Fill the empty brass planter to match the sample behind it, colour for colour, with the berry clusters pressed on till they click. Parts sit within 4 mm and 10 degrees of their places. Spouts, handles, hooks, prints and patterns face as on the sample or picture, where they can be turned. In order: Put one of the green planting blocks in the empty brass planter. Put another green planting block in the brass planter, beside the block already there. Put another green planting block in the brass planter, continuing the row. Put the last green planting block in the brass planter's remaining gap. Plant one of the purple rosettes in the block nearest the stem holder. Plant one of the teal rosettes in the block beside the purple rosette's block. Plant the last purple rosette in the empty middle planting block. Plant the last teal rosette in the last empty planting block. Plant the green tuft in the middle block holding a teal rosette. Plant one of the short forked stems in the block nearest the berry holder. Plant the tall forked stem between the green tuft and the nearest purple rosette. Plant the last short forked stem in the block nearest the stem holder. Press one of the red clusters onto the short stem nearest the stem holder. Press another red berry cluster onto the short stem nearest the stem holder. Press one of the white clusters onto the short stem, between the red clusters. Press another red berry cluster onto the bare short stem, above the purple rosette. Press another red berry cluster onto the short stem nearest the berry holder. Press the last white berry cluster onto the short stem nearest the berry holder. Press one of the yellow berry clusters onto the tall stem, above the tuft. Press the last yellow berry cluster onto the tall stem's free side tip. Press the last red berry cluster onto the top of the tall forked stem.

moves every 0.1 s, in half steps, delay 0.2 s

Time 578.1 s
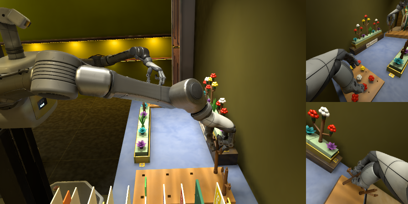C525 R549613399500600499600500499005t516537635i525558636m507559636r489544570e440537374 L498619576491591459409509540062t512488634i525411636m507410635r489456571e396595627

Rm500496499r500500497
Rr500501497
hold
R498492498
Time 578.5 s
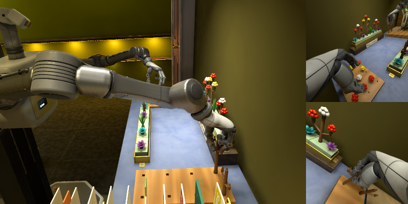C525 R549613399500600499600500499005t516538634i526558636m507560636r489544567e440537374 L498619576491591459409509540062t512488634i525411636m507410635r489456571e396595627

R498482498
R496468498
R496460500
R494458512
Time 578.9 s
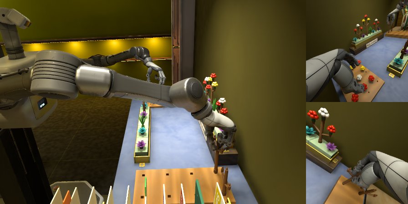C525 R549611399500600499600500499004t516538634i526558636m507559636r489545565e440537374 L498619576491591459409509540062t512488634i525411636m507410635r489456571e396595627

R492460528
R482466554
R470474578e500470522
R456480592500500498500e498466522
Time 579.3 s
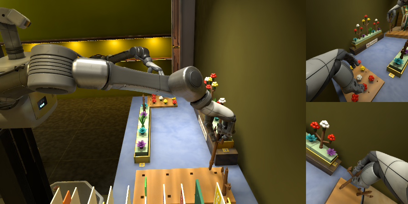C525 R548602403500600500600500499004t516538634i526558636m507559636r489545565e439532375 L498619576491591459409509540062t512488634i525411636m507410635r489456571e396595627

R446484596e496470518
R440488594e498474518
R438490592e500476520
R436492590502500500500e502480520
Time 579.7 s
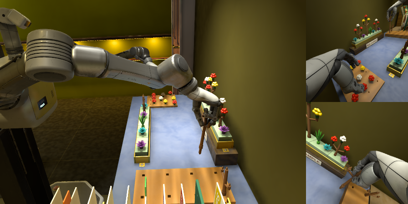C525 R540599420502600499600498499004t516538634i526558636m507559636r489545565e437526377 L498619576491590458409509540062t512488634i525411636m507410635r489456571e396595627

R434492590e502482522
R432494588500500500500e504482526
R430494588e506482532
R428494586500500500500e508482534
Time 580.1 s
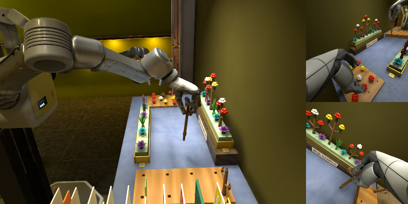C525 R525597442503600500600497499004t517538634i526558636m507559636r489545565e437520382 L498619576491591459409509540062t512488634i525411636m507410635r489456571e396595627

R426496584e508482538
R426498582502498498500e510484540
R424500580e510484546
R422500578500500500500
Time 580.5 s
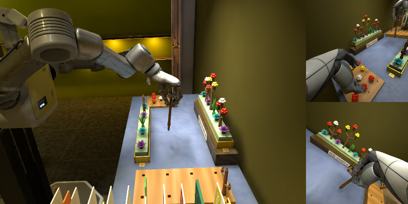C525 R510596461504600499600496499004t517538634i526558636m507559636r489545565e438515389 L498619576491591459409509540062t512488634i525411636m507410635r489456571e396595627

R420504576
R422504572500500500500
R426506562
R438510546e508492544
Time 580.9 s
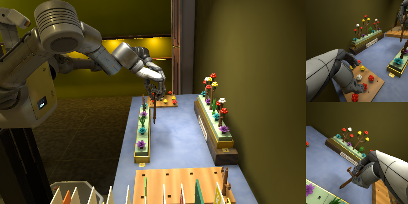C525 R494597477505600499600495499004t517538634i526558636m507559636r489545565e440512400 L498619576491591459409509540062t512488634i525411636m507410635r489456571e396595627

R454512530500500500500e506496534
R472514516e508504522
R486512506e508508512
R496508500e506508504
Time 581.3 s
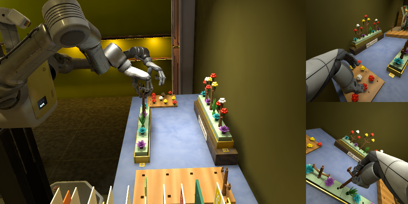C525 R484599486505600500600495499004t517538634i526558636m507559636r489545565e440511406 L498619576491591459409509540062t512488634i525411636m507410635r489456571e396595626

R498504498t502506499i499496499m499496498e504506502
Rt502506499
Rt502506499
Rt502506498i499496498m500496498
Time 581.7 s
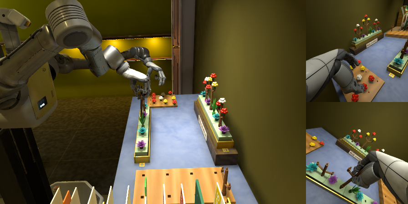C525 R482601487505600500600495499004t516538635i526558636m507559636r489545565e441512408 L498619576491591459409509540062t512488634i525411636m507410635r489456571e396595626

Rt503506498
Rt503506498
R500498498t503506499i499497499
R502498498500504500500t503506499
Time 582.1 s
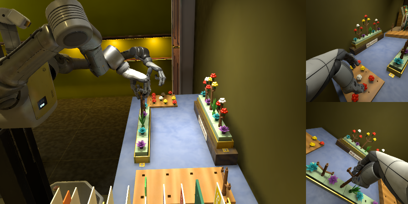C525 R482601487505600500600495499004t516538634i526557636m507559636r489545565e441512408 L498619576491591459409509540062t512488634i525411636m507410635r489456571e396595627

R504498498500506500500t503506499
R504498498500506498500t503506498
R504498498500506498500t503506498
R504500498500506500500t503506498
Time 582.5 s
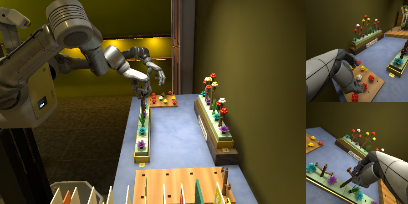C525 R483601487505600499600495496004t516538635i526558636m507559636r489545565e442512409 L498619576491591459409509540062t512488634i525411636m507410635r489456571e396595627

R502506498t503506499
R500510498500502500500t503506499
R500510496t503506499
R498506498t503506499
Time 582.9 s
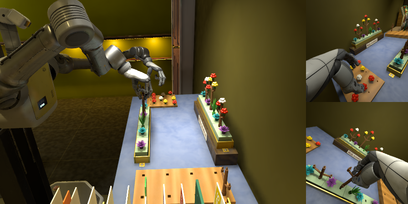C525 R484602487505600499600495493004t516538634i526558636m507559636r489545565e442512410 L498619576491591459409509540062t512488634i525411636m507410635r489456571e396595627

R498504498t503506498
Rt503506498
Rt503506498
Rt503506499
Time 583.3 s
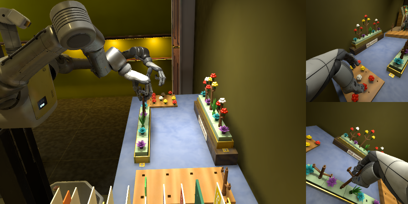C525 R484603487505600499600495493004t516538635i526558636m507559636r489545565e443513410 L498619576491591459409509540062t512488634i525411636m507410635r489456571e396595627

Rt503508498i499495498m500496498
R494500498502500498500t503514496i498492497m500493496r500500499
R492500496502500494500t504519493i497490496m499490495r500501498
R488504494500500490500r500501497
R486506496500500490500t504519493
R488512498r500501498
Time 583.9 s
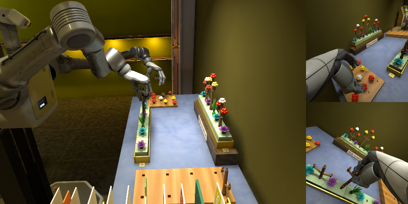C525 R484604487508600500599492493002t517539634i525558636m507559635r489545563e443514410 L498619576491591459409509540062t512488634i525411636m507410635r489456571e396595626

R492516498502498496500
R496520496e508512506
R498522496e508512510
R498522498e510516510
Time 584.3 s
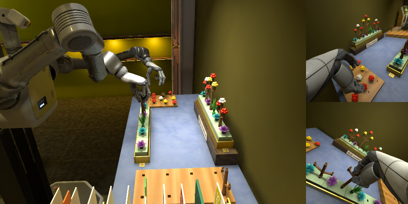C525 R482606487513599501599487493002t517540634i525558636m506559635r489546561e444515410 L498619576491591459409509540062t512488634i525411636m507410635r489456571e397595626

R498522498e512520508
R498518498e510516506
R498514498e508514506
Re506514506
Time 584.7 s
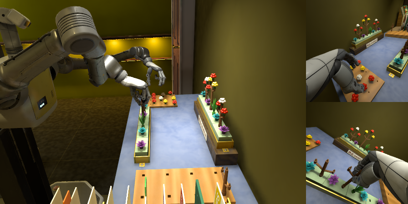C525 R482610487513599501599487493002t517540634i525558636m506559635r489546561e445517411 L498619576491591459409509540062t512488634i525411636m507410635r489456571e396595626

hold
hold
hold
R498508496t503521492i498488495m499489494
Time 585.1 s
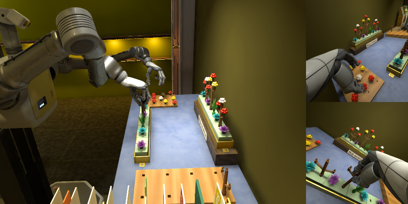C525 R482610487513599501599487493002t517540634i525558636m506559635r489546561e446518411 L498619576491591459409509540062t512488634i525411636m507410635r489456571e397595626

R498504496t503520493i498489496m500490495
Rt501507498i499496499m500497499
R498504496t500499500i500501500m500501500
hold
Rt500499500i500501500m500501500
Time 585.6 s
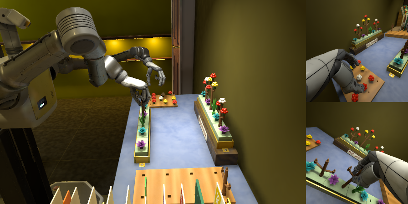C525 R482610487513599501599487493003t517539634i525559636m507559635r489546561e445517411 L498619576491591459409509540062t512488634i525411636m507410635r489456571e397595626

Rm500501500
Rt500498500i499503500m500503500
R498500498t499493500i500512501m500508500r500499503
Rt498490500i500512500m500509500r500498506
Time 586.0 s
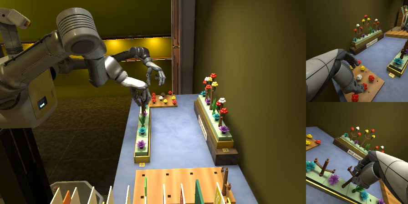C525 R482610487513599501599487493007t516537634i525560636m506561635r489546561e445518411 L498619576491591459409509540062t512488634i525411636m507410635r489456571e397595626

Rt499494500i501507499r500498507
Rt500499500r500499506
Ri500499499r500499504
hold
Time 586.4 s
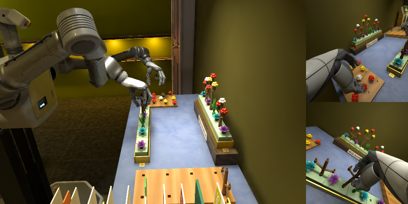C525 R482610487513599501599487493025t515529634i525571636m506570635r489544567e446518411 L498619576491591459409509540062t512488634i525411636m507410635r489456571e396595627

Rt500501500
Rr500500501
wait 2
R498488498
R498476498
R498458498
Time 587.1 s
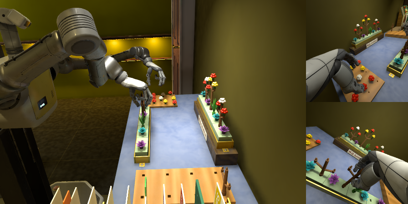C525 R482610487513599500599488493024t515531634i525570635m506570635r489543571e445517411 L498619576491591459409509540062t512488634i525411636m507410635r489456571e396595627

R498444498
R500436494
R504434486t500498500i500502500m500502500e472460486
R516438466500500502500t499497500i500503500m500503500
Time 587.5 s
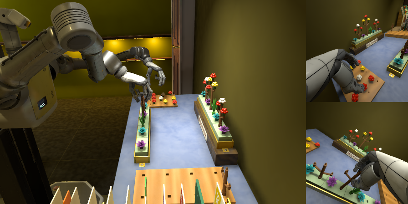C525 R482601487513599501599487493024t515531634i525570635m506570635r489543571e441511408 L498619576491590458409509540062t512488634i525411636m507410635r489456571e396595627

R530444444
R544458422500500502500
R550470410498498502500
R552484404498498504500e476512428
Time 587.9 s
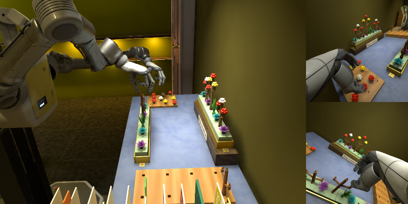C525 R486590481512599501599488493029t515528634i525573635m506573635r489543571e436506401 L498619576491590458409509540062t512488634i525411636m507410635r489456571e396595626

R554494404e478516434
R552502406500498502500e482522438
R554504404e484526442
R554508404500500502500e486528448
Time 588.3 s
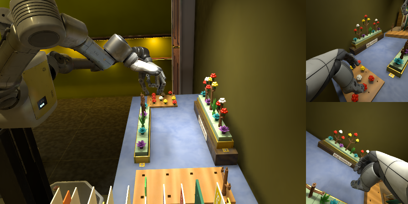C525 R499586459509600500599491495029t515528634i525573635m506573635r489543571e430509382 L498619576491590458409509540062t512488634i525411636m507410635r489456571e396595626

R552514404500500502500e488528456
R552516404500498502500
R552518406500498502500
R552518406
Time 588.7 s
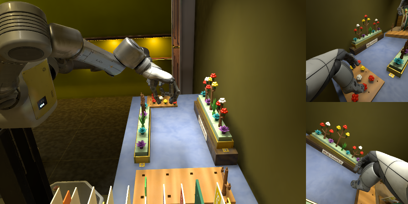C525 R509588442507600500600493496030t515528634i525573635m506573635r489543571e427513374 L498619576491591459409509540062t512488634i525411636m507410635r489456571e396595627

R552522406500500502500e500524480
R552522406e504524486
R552522408500498502500e508526490
R552526408e512528494
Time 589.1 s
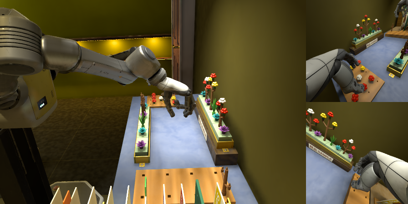C525 R521593422505600500600495497030t515528634i525573635m506573635r489543571e425519367 L498619576491591459409509540062t512488634i525411636m507410635r489456571e396595627

R552526408500498500500
R550526408498498502500
R550526408
R550526412
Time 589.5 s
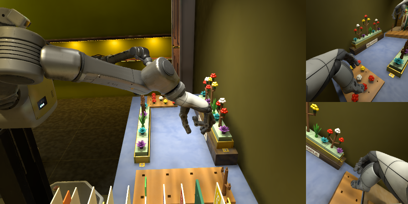C525 R533599400503600500600497499030t515528634i525573635m506573635r489543571e428526365 L498619576491591459409509540062t512488634i525411636m507410635r489456571e396595627

R548526416500500502500
R542522428
R532518442e530538518
R518512462498500500500
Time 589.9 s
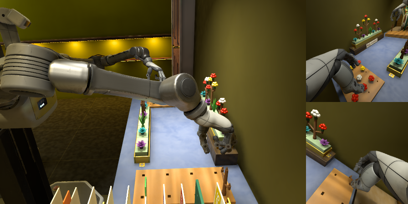C525 R543604384501600500600499499030t515528634i525573635m506573635r489543571e432533365 L498619575491591459409509540062t512488634i525411636m507410635r489456571e396595627

R508506480
R502504494
hold
hold
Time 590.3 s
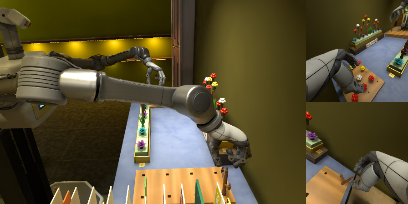C525 R548608375500600500600500500030t515528634i525573635m506573635r489543571e436538367 L498619575491591459409509540062t512488634i525411636m507410635r489456571e396595627

hold
hold
R496510502
R498526502
R498544502
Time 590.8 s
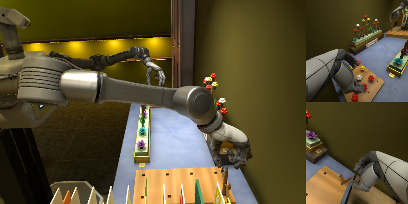C525 R548608375500600500600500500030t515528634i525573635m506573635r489543571e436539368 L498619575491591459409509540062t512488634i525411636m507410635r489456571e396595627

R498556502502500498500
R496560500e514530506
R496554500
R498538500
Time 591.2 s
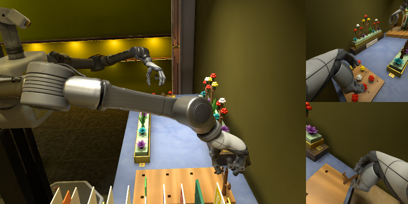C525 R549617376500600500600500500030t515528634i525573635m506573635r489543571e437543367 L498619576491591459409509540062t512488634i525411636m507410635r489456571e396595627

R498524500
hold
R496502500
hold
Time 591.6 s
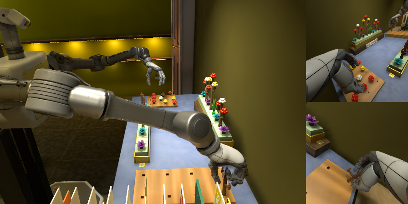C525 R549626375500600500600500500030t515528634i525573635m506573635r489543571e439547368 L498619575491591459409509540062t512488634i525411636m507410635r489456571e396595627

Rt501505500i500498500m500497500
Rt501506500i500496500m500495500
Rt501506500m500495500
Rt501505500i500496500m500495500
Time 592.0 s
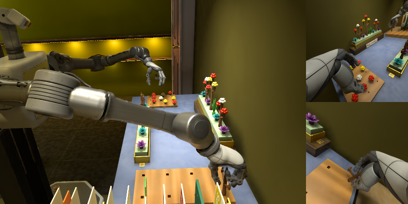C525 R549626376501600500600499500026t515530634i525572635m506572635r489543571e439547368 L498619576491591459409509540062t512488634i525411636m507410635r489456571e396595627

Rt501504500i500496500m500495500
Rt501504500i500496500m500495500
Rt501504500i500496500m500495500
Rt501504500i500496500m500495500
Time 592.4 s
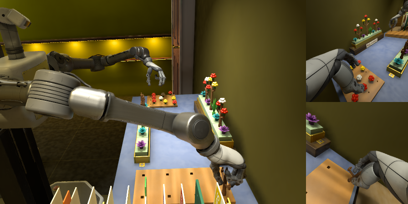C525 R549626376501600500600499500012t516537634i525566635m506564635r489543571e439547368 L498619575491591459409509540062t512488634i525411636m507410635r489456571e396595627

Rt501504500i500496500m500495500
Rt500499500i500496500m500499500
Rt500502499i501500500m500499499
Rt501507498i500499499m500497498r500500498
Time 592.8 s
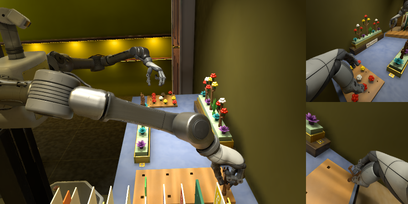C525 R549626376501600500600499500006t517539635i525563635m507560636r489543571e439547368 L498619575491591459409509540062t512488634i525411636m507410635r489456571e396595627

Rr500500497
Rr500500497
Rt500505499r500500497
Rr500500497
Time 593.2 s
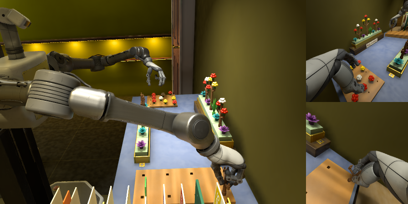C525 R549626376501600500600499500005t517540634i526563635m507560635r489543569e439547368 L498619575491591459409509540062t512488634i525411636m507410635r489456571e396595627

Rr500501497
R496494500
R496486500
R498474500
